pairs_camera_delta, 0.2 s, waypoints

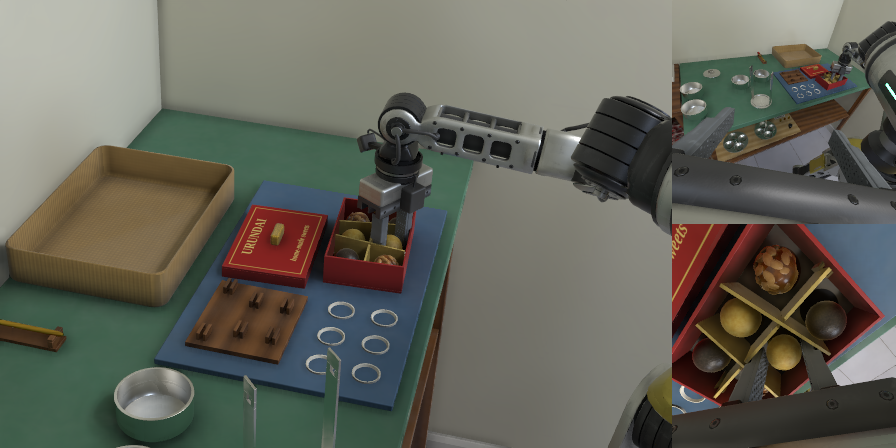R 82 28 1547, -6 85 53, 72 -33 61, 39. L 352 128 763, -67 -2 74, 72 -26 65, 110. Base. Camera 878, 5 -85 -53

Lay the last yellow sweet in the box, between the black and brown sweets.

R: position x=+0 y=-3 z=-2 rotation rx=+0.1 ry=+0.0 rz=+0.0 | base forward=+0 left=+0 turn_left=+0.0
